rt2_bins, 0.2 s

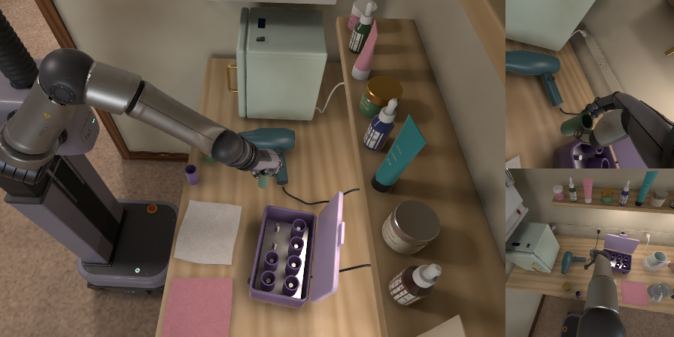R 585 -89 975, -1 0 -100, 91 41 0, 21, tips 13 22 104, 21 57 106, 5 55 105, -8 35 48. Camera 574 -549 1693, -2 55 -84, 100 5 1

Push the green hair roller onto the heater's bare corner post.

0 142 99 124 128 127 128 234 128 128 128 128 128 128 128 128 128 128 129 127
